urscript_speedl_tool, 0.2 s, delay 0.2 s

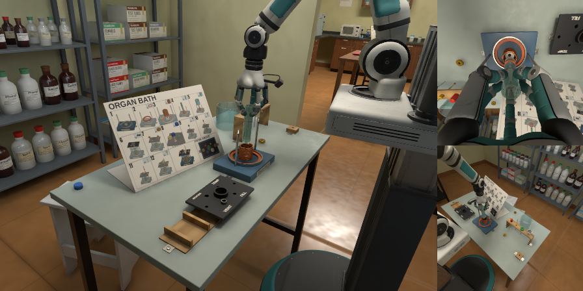R 125 329 989, 0 100 0, -100 0 -1, 26, tips 0 -20 146, 20 -7 146, 13 18 146, -13 17 146, -19 -6 146. Base. Camera 552, 2 43 90, 100 -5 0

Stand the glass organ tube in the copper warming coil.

speedl(in_tool([0.000, -0.006, 0.028, 0.00, 0.00, 0.00]), a=5)
rq_move(236)
set_thumb([0.000, 0.000, 0.000])
set_index([0.000, 0.000, 0.000])
set_middle([0.000, 0.000, 0.000])
set_ring([0.000, 0.000, 0.000])
set_little([0.000, 0.000, 0.000])
set_base([0.000, 0.000, 0.00])
